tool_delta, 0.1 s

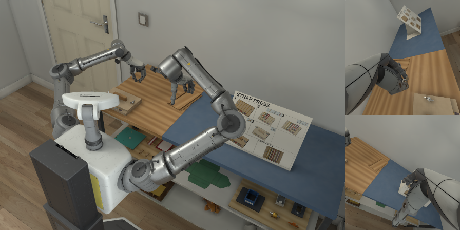R 64 854 1142, -1 100 -1, 61 1 79, 104, tips 9 -10 133, 25 112 135, 7 113 135, -11 113 131. L -169 1051 1557, 0 100 0, -100 0 0, 9, tips 16 -37 135, 26 -63 135, 7 -62 135, -11 -44 66. Base. Camera 1258, 2 65 76, 100 -4 0

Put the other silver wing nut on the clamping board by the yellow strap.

R499500500500500500500t500500500i500500500r500500500 L500500500500500500491t499494498i499503499m500502499r500500500 B492527550
